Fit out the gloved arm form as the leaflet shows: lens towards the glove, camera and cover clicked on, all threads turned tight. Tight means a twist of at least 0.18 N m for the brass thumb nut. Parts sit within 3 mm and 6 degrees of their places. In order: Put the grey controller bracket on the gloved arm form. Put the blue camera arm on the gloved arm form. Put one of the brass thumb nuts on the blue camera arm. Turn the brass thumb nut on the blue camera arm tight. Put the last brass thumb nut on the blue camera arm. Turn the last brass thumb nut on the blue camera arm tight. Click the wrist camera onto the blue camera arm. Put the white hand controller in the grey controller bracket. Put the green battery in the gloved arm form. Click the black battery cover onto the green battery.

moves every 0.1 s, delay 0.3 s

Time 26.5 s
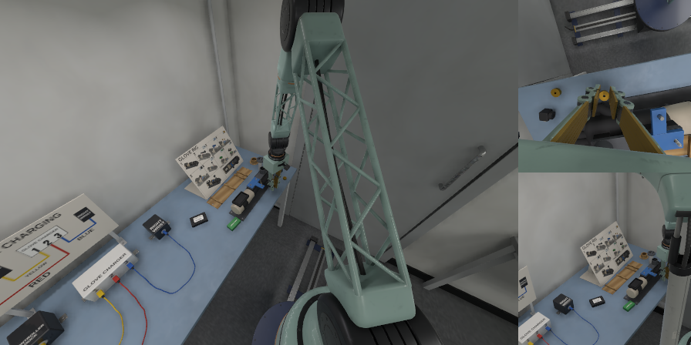C544 R521695430500600502426501433023e527501385 E486544

R488477495500460499500
R483481493499460500500
R479484491499461500500
R477486491499461500500
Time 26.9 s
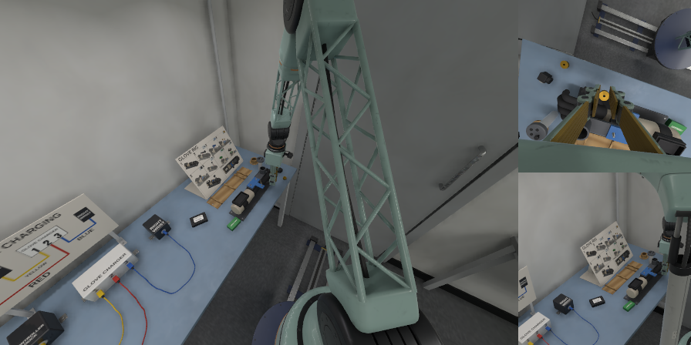C544 R519682429500600501473500404023e527492378 E486544

R476485491500461501500
R476485491499461501500
R477486490499461501500
R477487490499461501500
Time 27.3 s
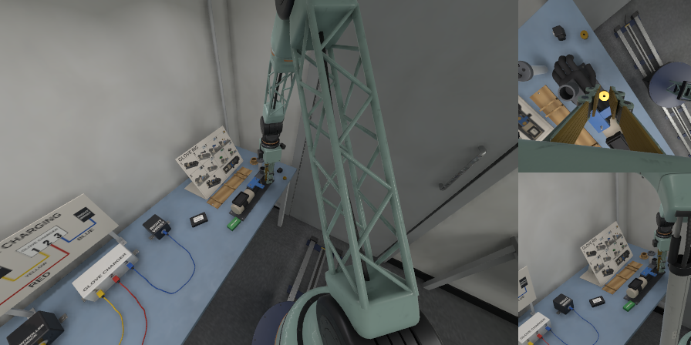C544 R510675426501600500534500406023e521486371 E486544

R477489490499461501500
R476494490500461501500
R478499491500463501500
R481503493499468501500
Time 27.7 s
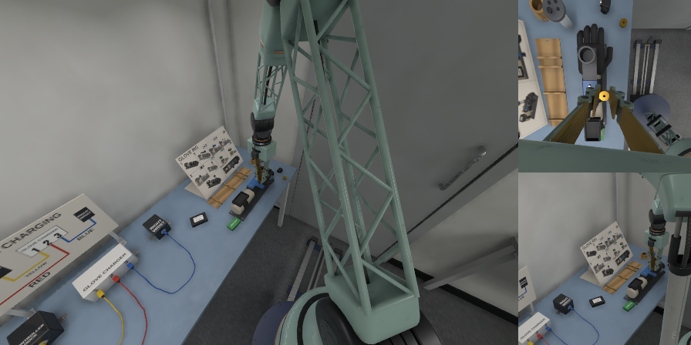C544 R500668422500600500582500442023e515481365 E486544

R485505495499475501500
R489506496499482501500
R493504496500487501500
R496503498500492500500
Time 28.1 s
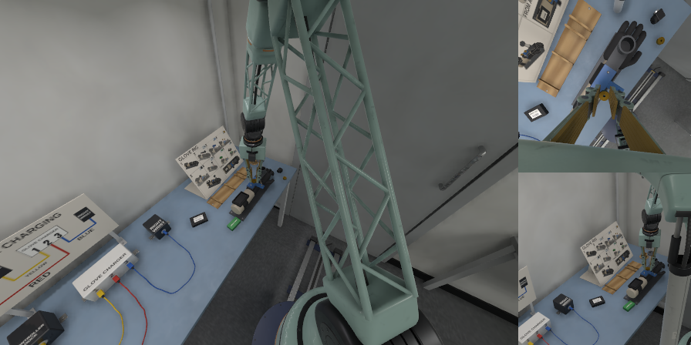C543 R490667418500600500600500495023e509481362 E486544

R498502499500496500500
hold
hold
hold
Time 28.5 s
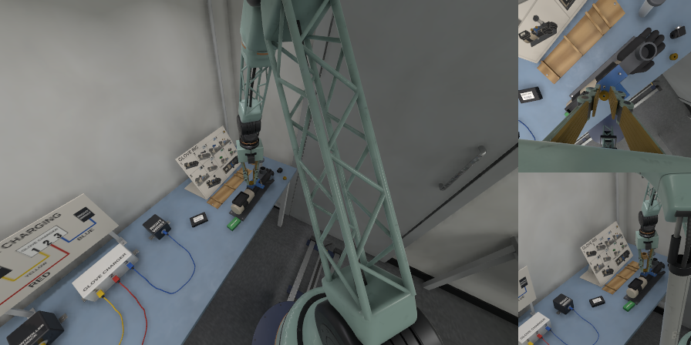C544 R487669416500600499599500517023e506482363 E486544

R499502505
R498504509
R498505509
R499503506
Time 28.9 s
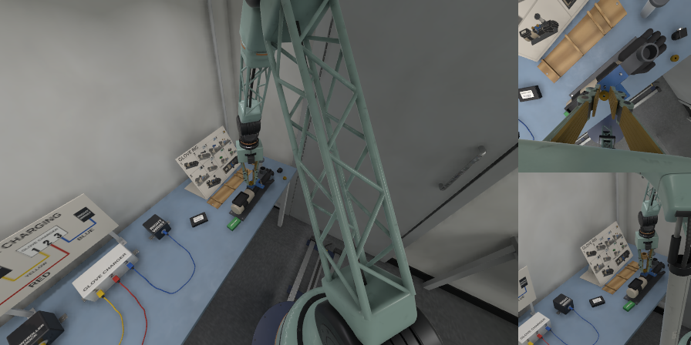C544 R486670416500600499598500518023e506482363 E486544

R499504503
R500506500
R500508499501500500500
R500507500501501500500
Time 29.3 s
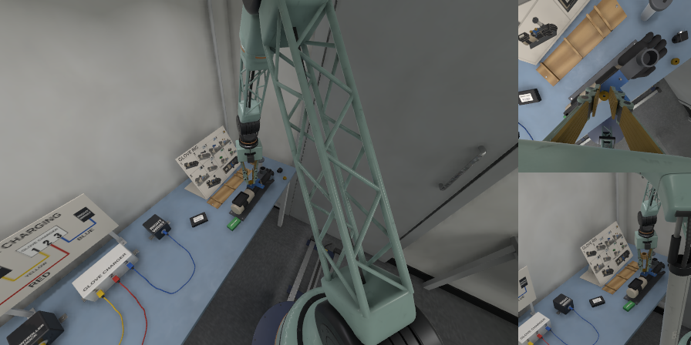C544 R486671420500600499598500518023e506485365 E486544

R500505501500509500500
R501501501500518500500
R502501500500529500500
R502501500500537500500
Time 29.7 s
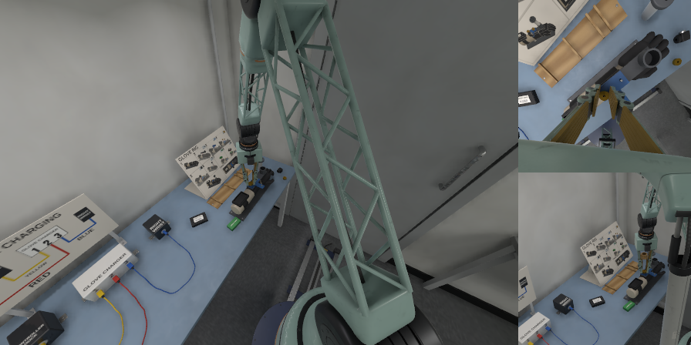C544 R486675420500600500599500517024e505486367 E486544

R503501500500539500500
R502501499501539500500
R502501499500540500500
R502501498500540500500
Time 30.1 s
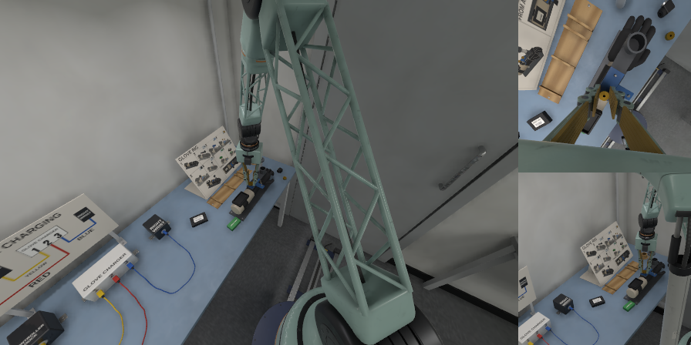C544 R487675420499600500595500469023e506486367 E486544

R502501498499540500500
R501501498500539500500
R501501498500539501500
R501501497500539500500
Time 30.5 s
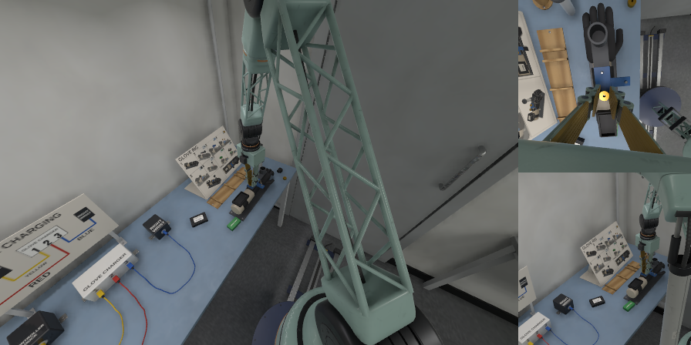C544 R488675419499600500566501425023e506486366 E486544

R500501497499540500500
R500501497499540501500
R499501497499539501500
R499501497499538500500
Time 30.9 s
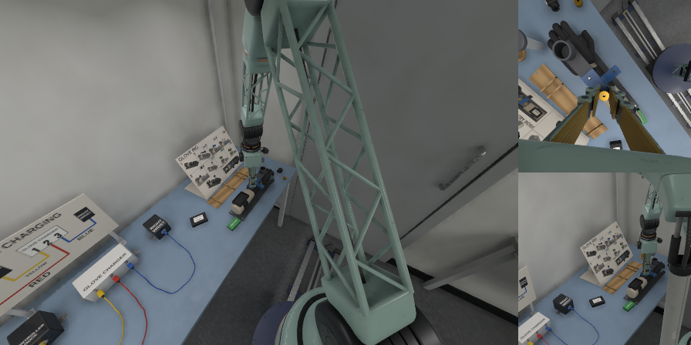C544 R488675418499600501511501401023e506485366 E486544

R499501498499538500500
R498501498499538501500
R498501498500538501500
R497501498500537500500
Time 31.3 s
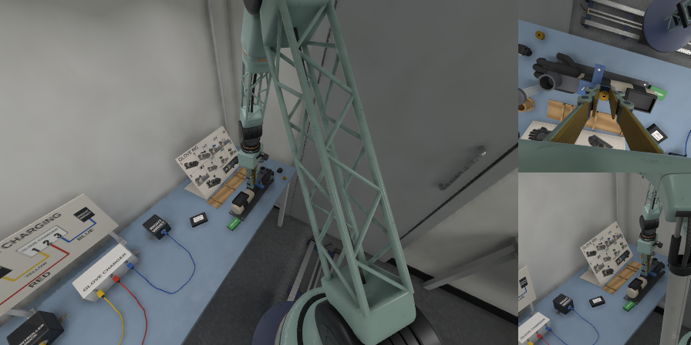C544 R488675417500600501452501412023e506485365 E486544

R498501499499537501500
R497501499499538501500
R497501499500538501500
R497501500500537501500
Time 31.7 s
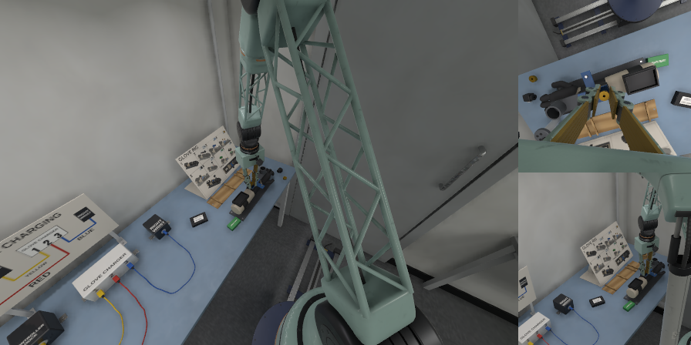C544 R487675416501600502412501453023e505485365 E486544

R497501500500538502500
R497501500500538501500
R497501501500539501500
R497501501500539501500
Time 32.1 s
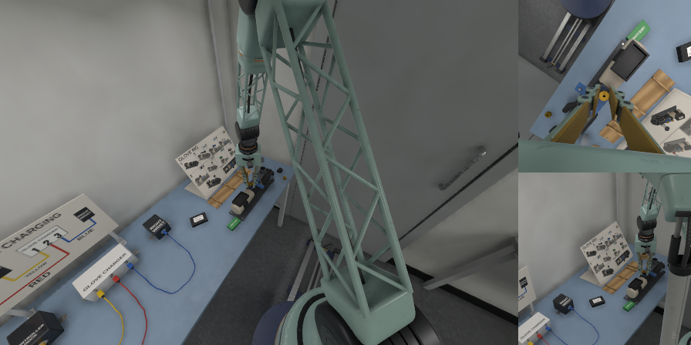C544 R486675416501600501400501510023e504485365 E486544

R497501502500539501500
R498501502500539501500
R498501502501540501500
R498501503501540501500
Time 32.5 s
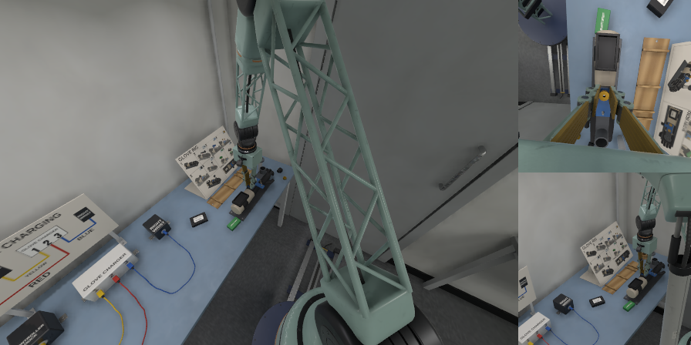C544 R485675416501600501423501564023e503485365 E486544

R499501503501540501500
R499501503501541501500
R500501503501540501500
R500501503501540501500
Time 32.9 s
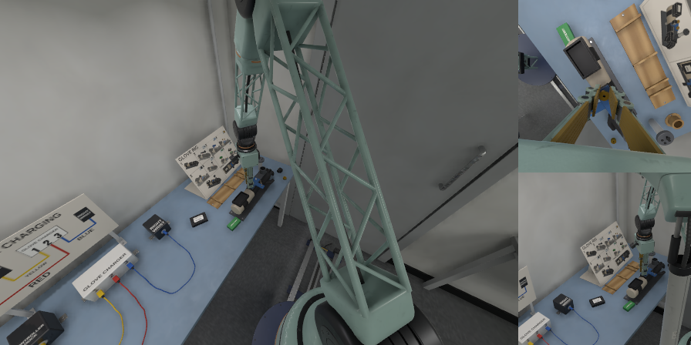C544 R484675417502600500475501597023e503486366 E486544

R501501503501540500500
R501501503501541500500
R502501503501542501500
R502501502501539500500
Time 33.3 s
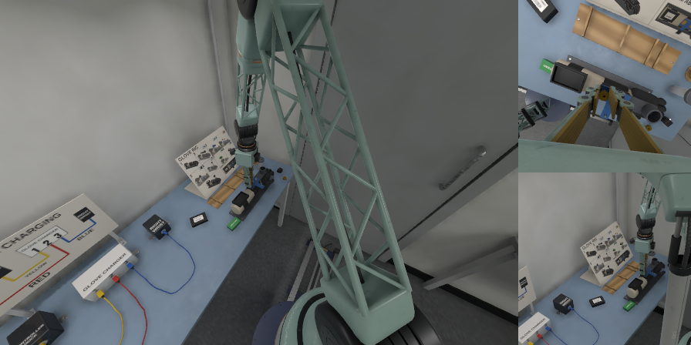C544 R484675418500600499536500593023e503486366 E486544

R501501501501523500500
R500501501500508500500
R499501500500501500500
R499501500
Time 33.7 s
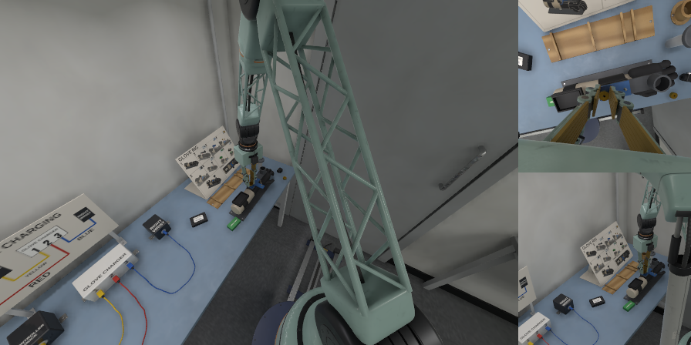C544 R485675419500600500584500555023e504487367 E486544

R499501500500499500510
R500501499500495500500
R501501498500488500500
R501500498500476500500
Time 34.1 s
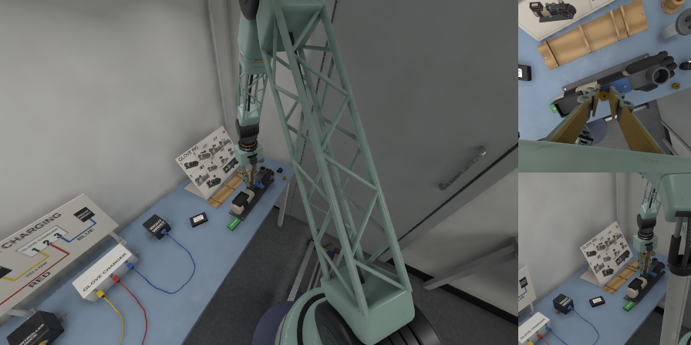C544 R485675420500600500587500549023e504487367 E486544

R501499499500465500500
R501499498500460500500
R502499498500460500500
R502500498500460500500
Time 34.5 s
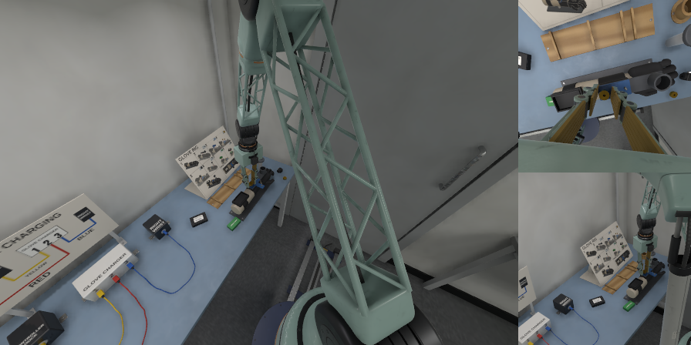C544 R485675419501600499576500565034e504487367 E486544

R501500498500460500500
R500500499500460500500
R500500499500461500500
R501500500500461500500
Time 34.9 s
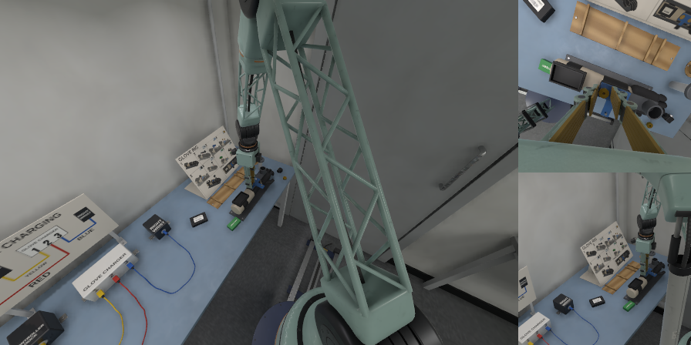C544 R486675418501600500524500597034e504486366 E486544

R500500500500460500500
R500500500500460500500
R500500500500460500500
R500500500500461500500
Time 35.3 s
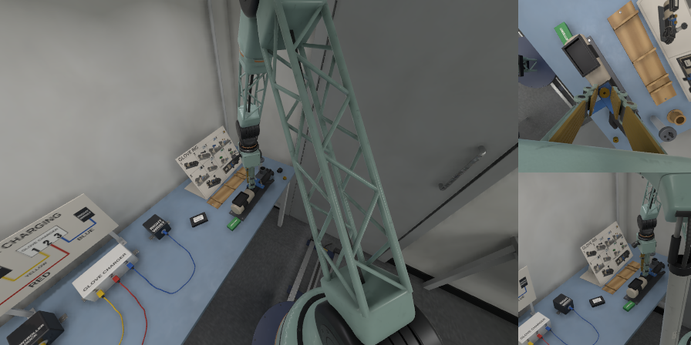C544 R486675418500600501457500590034e505486366 E486544

R500500500500461499500
R500500500500461499500
R500500500500462500500
R500500500500462500500
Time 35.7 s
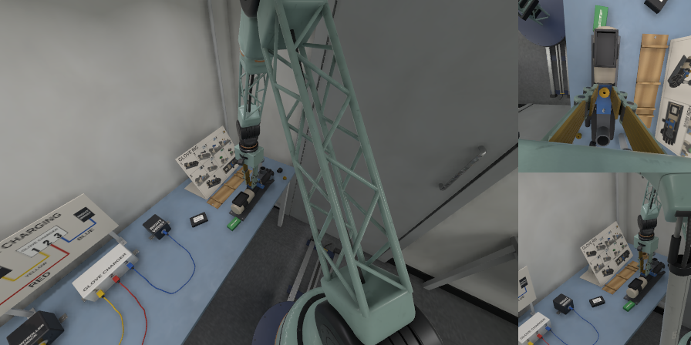C544 R486675418500600501416500555034e505485366 E486544

R500500500500461500500
R500500500500461500500
R501500500500462500500
R500500500500462500500
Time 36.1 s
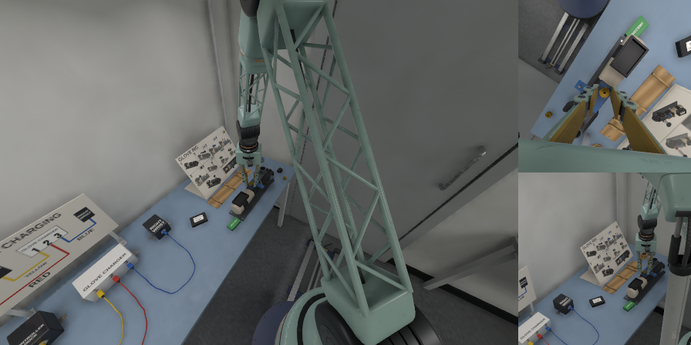C544 R486675418500600501400500498034e505485366 E486544

R500500500500461500500
R500500500500460500500
R500500500500460500500
R500500500500461500500
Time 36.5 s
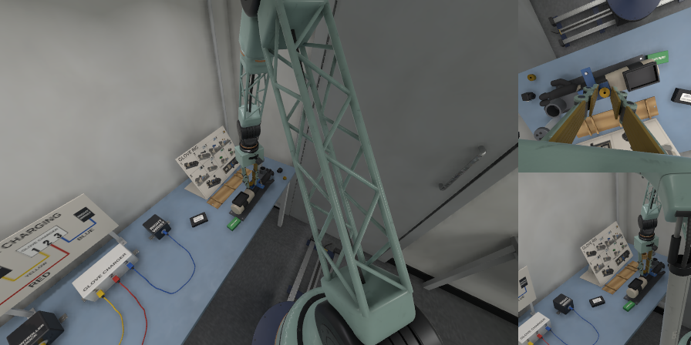C544 R486675418500600501419500442034e505485366 E486544

R500500500500462500500
R500500500500462500500
R500500500500461500500
R500500500501460500500
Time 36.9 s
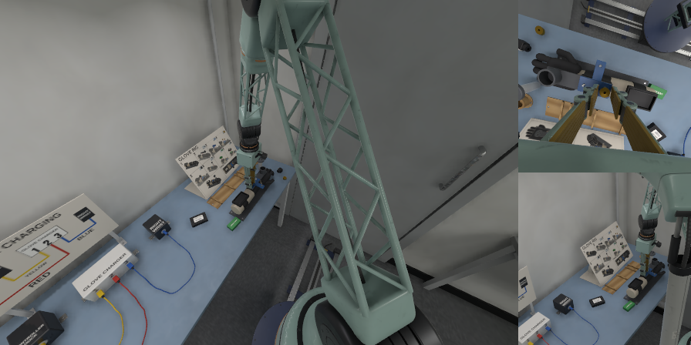C544 R486675418499600500468500405034e505485366 E486544

R500500500501460500500
R500500499500461500500
R500500500500461500500
R500500500500460500500
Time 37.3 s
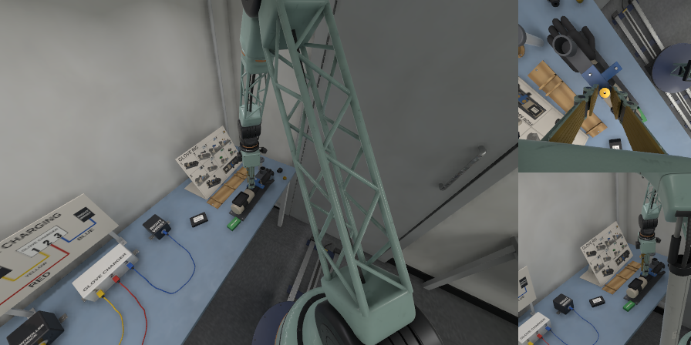C544 R486675418499600500527501404034e505485366 E486544

R500500500500461500500
R500500500500461500500
R500501500500460500500
R500500500501460500500
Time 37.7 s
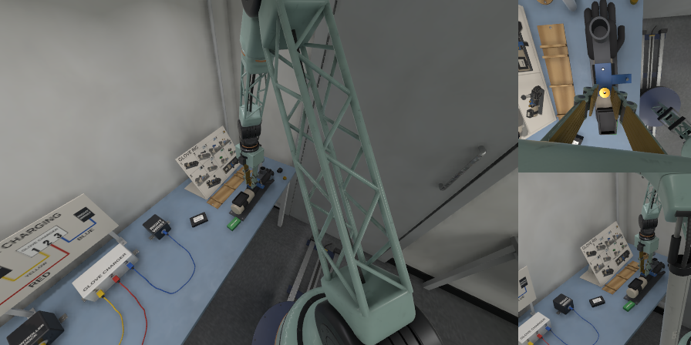C544 R486675418499600500578501437034e505486366 E486544

R500500500501461499500
R500500500501473499500
R499500500500490500500
R500500500
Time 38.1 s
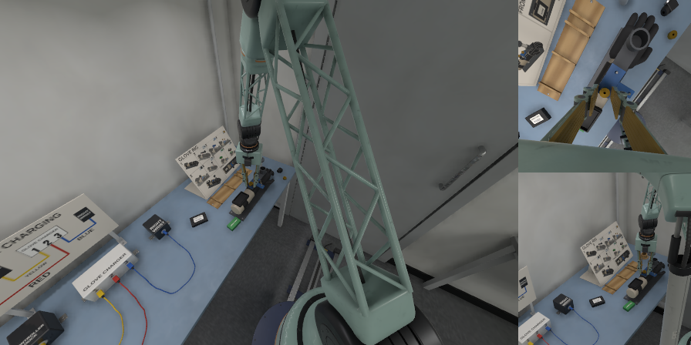C544 R486675418499600500600501494034e505486366 E486544

R500500500500500500500
hold
R500500500500501500482
R501500500500504500500
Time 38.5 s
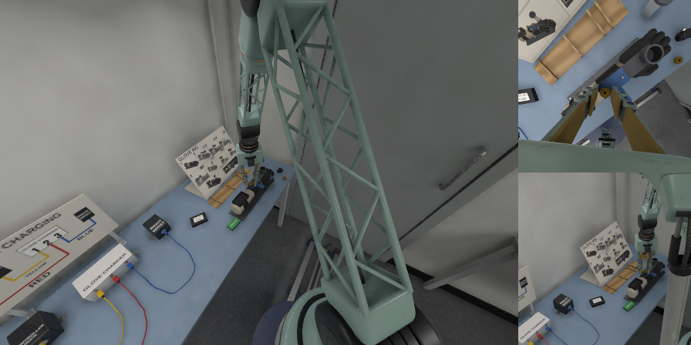C544 R486675418500600500598500518034e505486366 E486544

R500500500500509500500
R500500500500520500500
R500500500500532500500
R500500500500539500500
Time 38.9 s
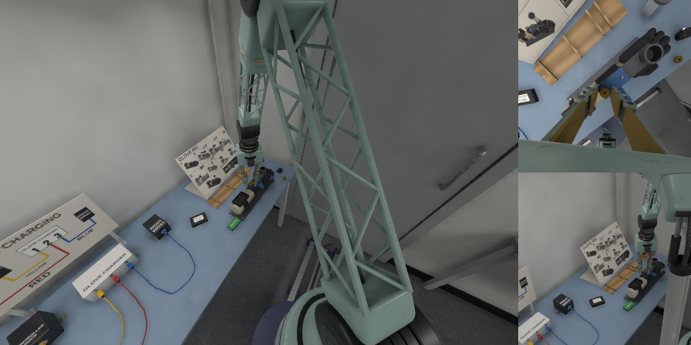C544 R486675418500600500599500516033e505486366 E486544

R500500500500540500500
R500500500500539500500
R500500500500540500500
R500500500500540500500
